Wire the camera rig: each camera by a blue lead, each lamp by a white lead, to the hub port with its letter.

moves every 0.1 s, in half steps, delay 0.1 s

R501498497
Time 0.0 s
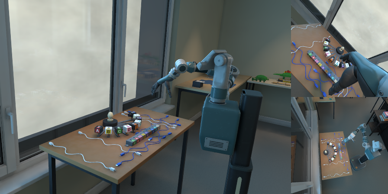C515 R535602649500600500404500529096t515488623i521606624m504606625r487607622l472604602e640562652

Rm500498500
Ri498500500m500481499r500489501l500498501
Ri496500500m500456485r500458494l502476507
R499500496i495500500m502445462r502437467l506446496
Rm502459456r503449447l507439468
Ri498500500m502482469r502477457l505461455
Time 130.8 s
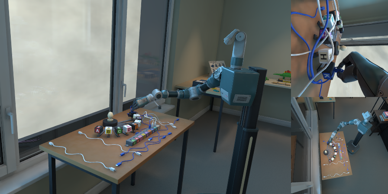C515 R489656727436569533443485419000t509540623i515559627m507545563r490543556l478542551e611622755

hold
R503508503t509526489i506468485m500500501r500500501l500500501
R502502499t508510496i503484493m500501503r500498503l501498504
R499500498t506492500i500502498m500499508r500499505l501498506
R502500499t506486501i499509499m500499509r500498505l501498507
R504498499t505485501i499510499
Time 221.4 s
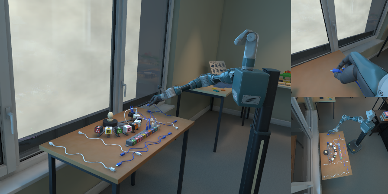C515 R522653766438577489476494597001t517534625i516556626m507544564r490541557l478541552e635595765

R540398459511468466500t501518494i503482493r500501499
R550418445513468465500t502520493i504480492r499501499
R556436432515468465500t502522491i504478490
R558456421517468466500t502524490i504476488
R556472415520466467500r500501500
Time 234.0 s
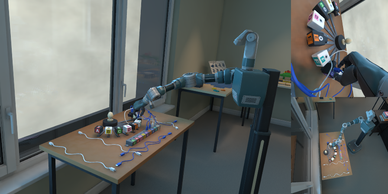C515 R500655698503590544400506493011t516530624i515567625m507544568r490540560l478540554e592588720

R500484500476502505500t499499500m499500502r500500502l500500502e512498527
R501486502474502505500m499500502r500500502e513502529
R501486502477500507500i500499500m500500502r500500502
R501488502486500503500m500500502l501500501
Rr500500501
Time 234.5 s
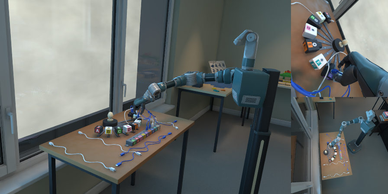C515 R499652698499597523400500493012t515528624i515566625m506543573r490540565l478539559e595586729

R501498497500500500500
hold
Rt500502500i500497500
R504498499t500505500i500495500
Ri500494500
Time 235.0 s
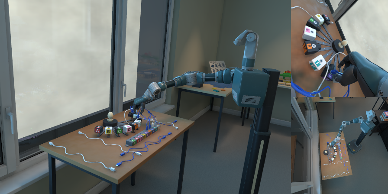C515 R499651698499598521400500493011t515528624i515566626m506543574r490540566l479539559e596586729

Rt500504500i501494500
R503500497t500504500i501494500
Rt500504500
Rt500504500
R502502499t500504499i500494498
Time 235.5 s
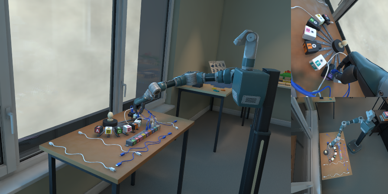C515 R499651698499598521400500493001t515534624i516557626m506543574r490540566l479539559e596587730

Rt501513496i502485495m500500498r500500498l500500498
R504504499t500503500i500499500m500501500r500500501l500500501
R504506499t500501500i500498500l500500501
R504510500t501507498i502492497m500500499r500500499l501500500
R504512500t500502499i500497499m500500497r500500497l500500497
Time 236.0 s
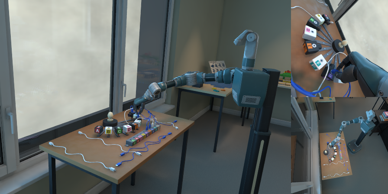C515 R499652698498598521400500493000t515536625i516556626m506544574r490540566l479539560e596587730

R504512500
R504514500t500503499i500496499m500500499l500500499
R504516500t501507498i502492498m500500499r500501499l500500499
R506518498t501511497i502489496m500500497r500500497l501501498
Rt501510497r500500497
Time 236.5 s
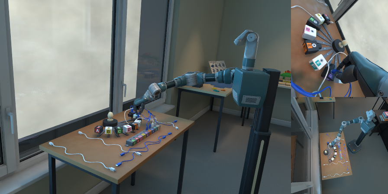C515 R499653698498598521400499493000t515536624i516555626m506544571r490540563l479539557e596587729

R506518500t501508498i501491497m500500497r500500497l501501498
R505518502t501507498i501493498m500500497r500501497l500500498
R506518504t501508498i501492498m500500497l500500498
R508518504t501507498i501493498l500501498
R511518502t501506499i501495499r500501499l500501500
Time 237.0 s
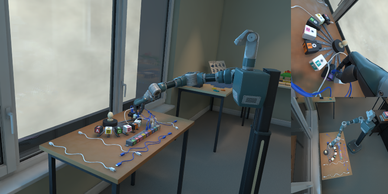C515 R499653698497598521400499493000t515537624i516554626m506544566r490541559l479540553e596588729

R511518500t501505499i501496499m500500501r500501501l500500501
R509518496t500504499m500500503r500500502l500499502
R505520496r500500503l501499502
R503520497i500496499m500500503r500499503l501499502
R504518500t500503499m500500503
